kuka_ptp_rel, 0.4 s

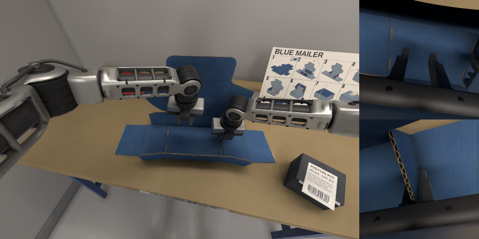R joints 71 39 -99 96 63 -67 67, 457 -173 16, 16 -1 -99, -6 -100 0, 3. L joints 80 9 -95 83 70 -79 69, 474 -20 105, 19 0 -98, -12 -99 -2, 34. Torso joints 472. Base. Head 0 49. Camera 114 1 522, 66 0 -75, 0 -100 0

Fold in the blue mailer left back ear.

R: GRIP(3.7)
L: PTP_REL {A1 7.13, A2 0.51, A3 0.10, A4 9.02, A5 -7.64, A6 -2.31, A7 0.02}
L: GRIP(11.3)
